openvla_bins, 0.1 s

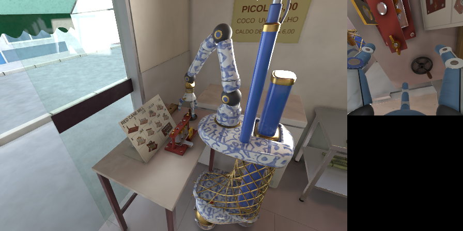R 118 -38 1212, 4 85 52, -25 -50 83, 137, tips 0 -77 146, 65 40 147, -66 39 147. Base. Camera 772, -4 -85 -53

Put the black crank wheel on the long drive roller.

130 126 138 126 103 112 250 128 128 128 128 128 128 128 128 128 128 128 128
